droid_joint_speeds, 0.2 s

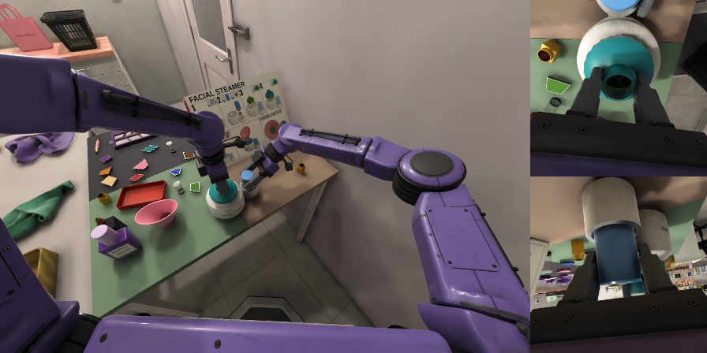R joints 99 15 67 70 -6 -68 -64, 519 83 81, -28 68 -67, -92 -38 0, 49. L joints 155 7 19 110 -3 -57 159, 464 156 118, 1 0 -100, -89 -45 -1, 41. Torso joints 706. Base. Camera 126 3 568, 64 2 -77, 4 -100 0

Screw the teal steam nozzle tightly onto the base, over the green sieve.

[-0.01, 0.01, 0.01, -0.01, 0.00, 0.00, -0.02, 0.56, 0.00, 0.00, 0.00, 0.00, 0.00, 0.00, 0.00, 0.63, 0.000, 0.000, 0.000, 0.00]
